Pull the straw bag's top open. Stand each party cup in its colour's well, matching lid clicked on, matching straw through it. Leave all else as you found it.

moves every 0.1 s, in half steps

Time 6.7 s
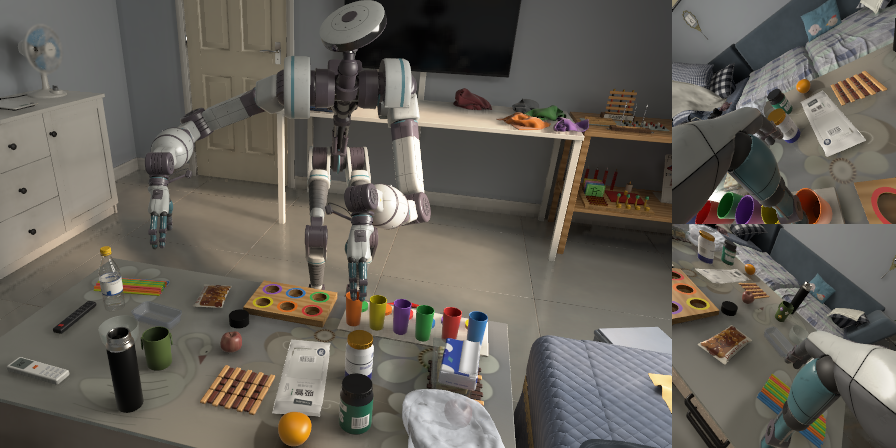C524 R355697659500600500506500400119t521486652i530630654m506630655e354632798 L520695582500600500493500600119t521513652i530370654m506370654e576682699

hold
Li499500500m500502500
Li497500500m500524498
Li494500500m500554482
Li493500499m502567454
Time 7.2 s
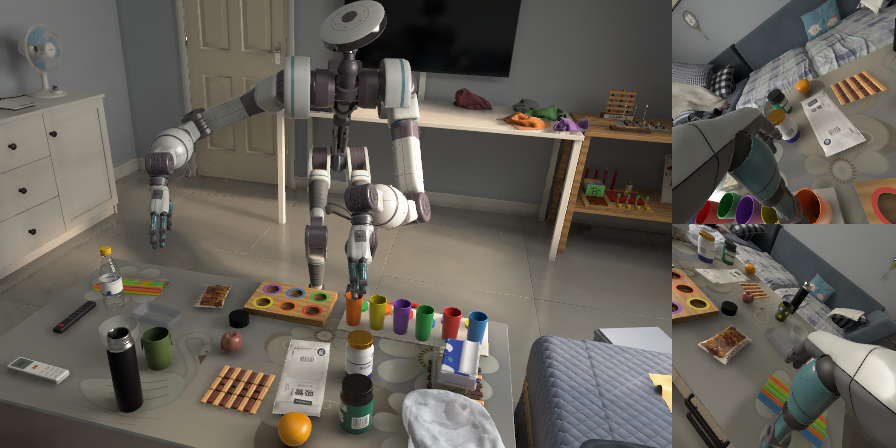C524 R355697659500600500506500400119t521486652i530630654m506630655e354632798 L520695582500600500493500600102t521514652i526371653m506411645e576682699

Lm503549448
Lm502522462
hold
Lm500502492
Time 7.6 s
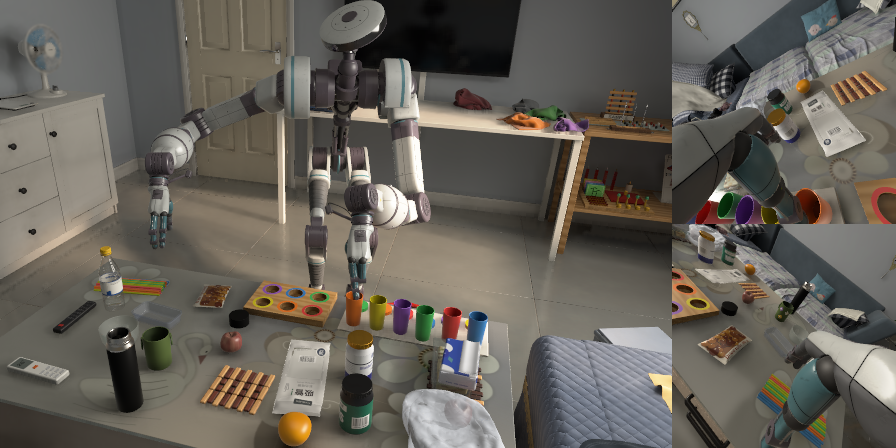C524 R355697659500600500506500400119t521486652i530630654m506630655e354632798 L520695582500600500493500600083t521514652i522374654m508446598e576682699

Lm500500494
Rt500498500i500503499m500501500
Rt500490496i500512494m500507496
Rt499481490i500520488m500512492
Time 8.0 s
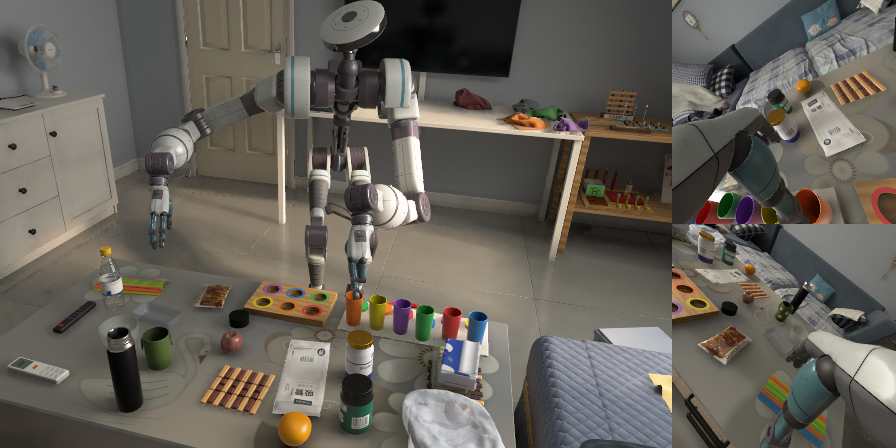C524 R355697659500600500506500400119t521481650i530635651m506634653e354632798 L520695582500600500493500600083t521514652i522375654m508446593e576682699

Rt502475484i500524482m500523484
Rt501478482i500519482m500522482
Rt502487488i500511489m500514488
Rt498495493i500506493m500509491
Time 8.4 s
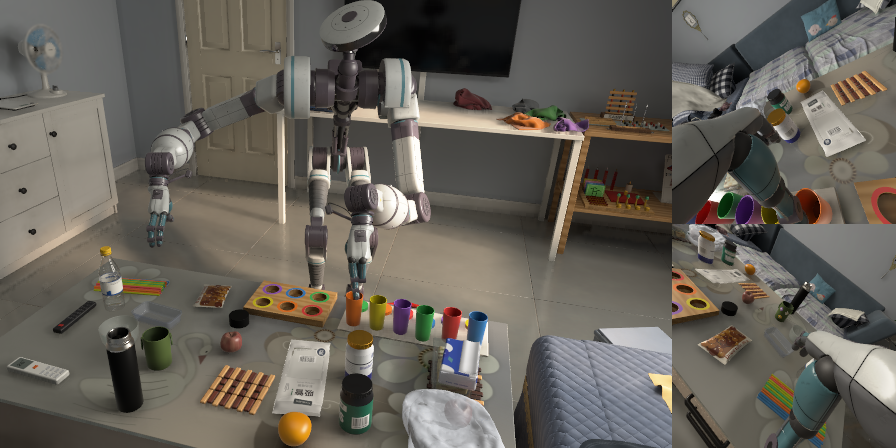C524 R355697659500600500506500400119t523456632i530658633m506657635e354632798 L520695582500600500493500600083t521514652i522375654m508446593e576682699

Rt499498497m500504496
Rt499500499i500499500m500501500
Rt500504503i500494506m500495506 L495496496e508492490
Rt500507507i500491509m500491509 L489488489i499501500e520480475
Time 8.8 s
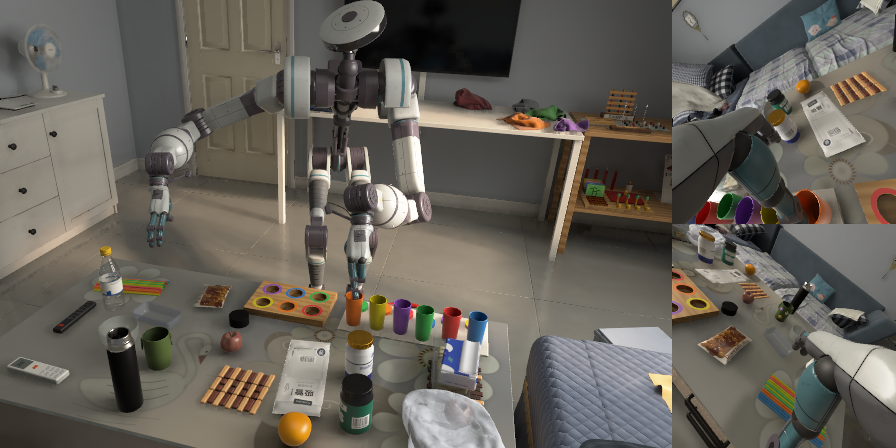C524 R355697659500600500506500400119t521457632i530656634m506657636e354632798 L519694582500600500493500600083t521514652i522375654m508446593e577681698

Rt500510510i500489510m500489510 L477482476500504500500t500497501i499504500e525462456
Rt500511509i500489509m500489509 L461478462500508500500t500493501i500507500e522446440
Rt500511508i500492507m500492506 L445482447497510501500t500490501i500507499e511436430
Rt500509506i500495504m500494504 L434492437497512501500t500489501i500507499e484442434
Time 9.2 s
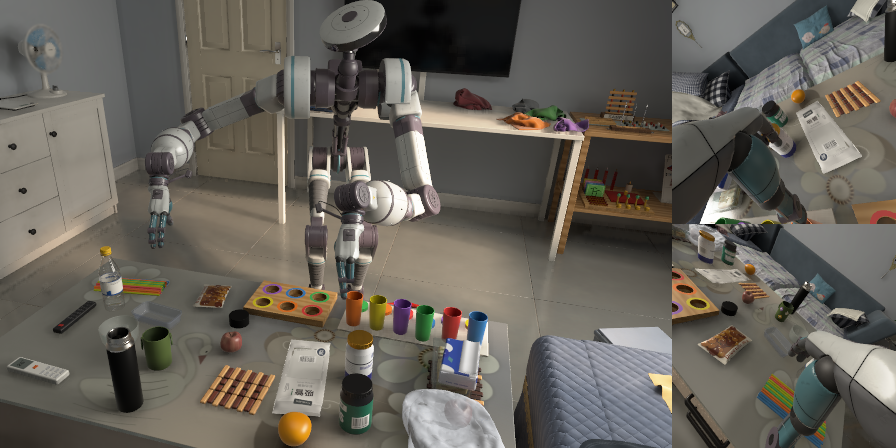C524 R355697659500600501506501400119t521471643i530644645m506645646e354632798 L510690573501600499499501600069t522505653i522385655m508446593e581671686

Ri500496503m500495503 L430508431497514501500t500490500i500507499
Rt500501501i500497501m500499500 L429526433497512501500t500489500i500504500
Rt500498498i500492503m500497501 L435548439497508501500t500491500i500505500
Rt500493495i500499500m500499500 L442566444t500496500i500506500
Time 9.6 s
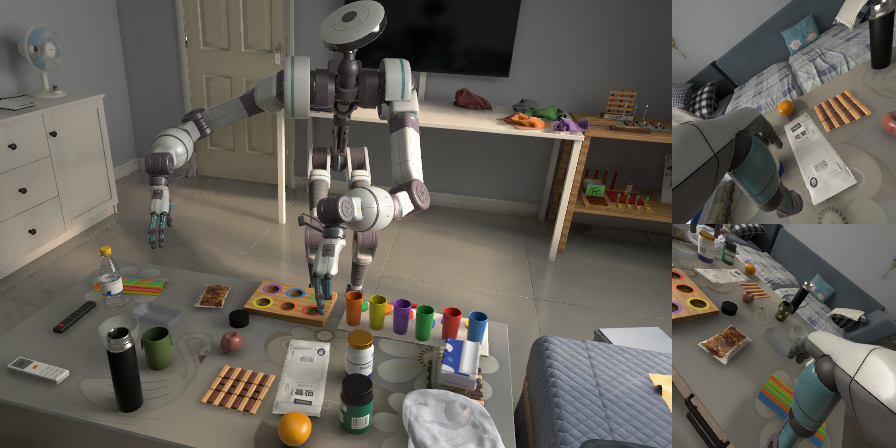C524 R355697659500600501506501400119t522473645i530638648m506641647e354632798 L496697559501600499506501600054t522493653i522392655m508446593e569663676

Rt500498498i500501500m500499501 L449578453497502503500t500487500i501517499m500500497
Rt500503501 L458586465t500499500i499500500m501500500e461480485
Rt500509504i500497501m500499500 L470582476i500495500m500500501e487472478
Rt500517506i500488504m500493502 L485572484m500500502e496476482
